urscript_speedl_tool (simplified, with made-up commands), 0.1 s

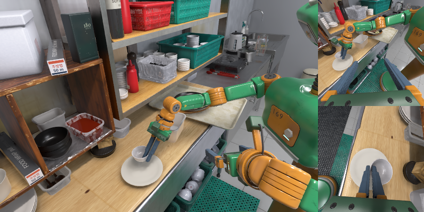R -67 548 540, -45 85 -29, -80 -24 54, 6. L 163 366 375, -4 54 84, 100 -4 7, 80. Camera 623, -2 51 86, 100 4 0

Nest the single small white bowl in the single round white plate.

right: speedl(in_tool([-0.028, -0.017, 0.053, -0.01, -0.03, 0.01]), a=5)
right: rq_move(255)
left: speedl(in_tool([-0.044, 0.001, 0.035, 0.00, 0.00, 0.00]), a=5)
left: rq_move(0)
